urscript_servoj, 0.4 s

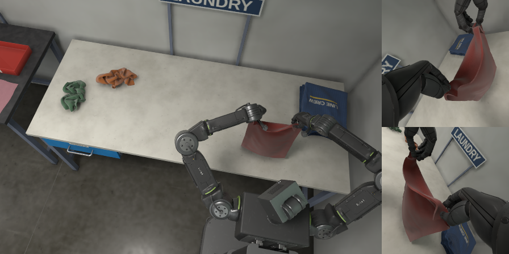R joints 146 36 -123 105 115 -52 30, 493 -93 1253, 0 1 -100, 86 51 1, 1, tips 13 38 102, 19 50 105, 3 53 106, -11 46 102, -23 46 92. L joints 131 43 -103 106 102 -66 36, 492 90 1254, 0 1 -100, -87 49 0, 0, tips 14 -39 102, 13 -52 106, 3 -48 106, -10 -43 103, -23 -45 92. Torso joints 764. Base. Camera -217 306 2467, 45 6 -89, 18 -98 2
servoj([2.5470, 0.6219, -2.1482, 1.8332, 2.0081, -0.9097, 0.5240]) # right
rq_move(251) # right
set_thumb([0.013, 0.038, 0.102]) # right
set_index([0.019, 0.050, 0.105]) # right
set_middle([0.003, 0.053, 0.106]) # right
set_ring([-0.011, 0.046, 0.102]) # right
set_little([-0.023, 0.046, 0.092]) # right
servoj([2.2915, 0.7477, -1.8048, 1.8551, 1.7785, -1.1490, 0.6267]) # left
rq_move(255) # left
set_thumb([0.014, -0.039, 0.102]) # left
set_index([0.013, -0.052, 0.106]) # left
set_middle([0.003, -0.048, 0.106]) # left
set_ring([-0.010, -0.043, 0.103]) # left
set_little([-0.023, -0.045, 0.092]) # left
set_torso([0.764])
set_base([0.000, 0.000, 0.0000])

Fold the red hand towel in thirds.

servoj([2.5569, 0.6352, -2.1502, 1.8482, 2.0054, -0.9108, 0.5274]) # right
rq_move(255) # right
set_thumb([0.016, 0.057, 0.091]) # right
set_index([0.017, 0.034, 0.098]) # right
set_middle([0.004, 0.042, 0.102]) # right
set_ring([-0.010, 0.045, 0.102]) # right
servoj([2.2987, 0.7436, -1.8023, 1.8636, 1.7780, -1.1517, 0.6399]) # left
set_thumb([0.016, -0.058, 0.091]) # left
set_index([0.016, -0.033, 0.098]) # left
set_middle([0.004, -0.040, 0.102]) # left
set_base([0.001, 0.001, 0.0005])
